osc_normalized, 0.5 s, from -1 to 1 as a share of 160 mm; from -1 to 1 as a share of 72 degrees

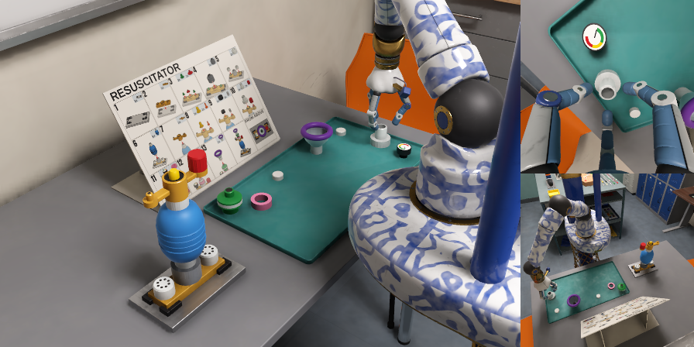R 405 -362 74, 0 0 -100, 86 50 0, 51, tips 0 -33 147, 30 17 147, -28 17 147. Base. Camera -248 896 833, 54 -64 -55, -78 -63 -3

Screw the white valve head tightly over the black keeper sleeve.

[0.001, 0.002, -0.124, 0.000, 0.000, 0.000, 0.57, 0.000, 0.066, 0.000, -0.049, -0.030, -0.002, 0.050, -0.029, 0.000, 0.000, 0.000, 0.000]
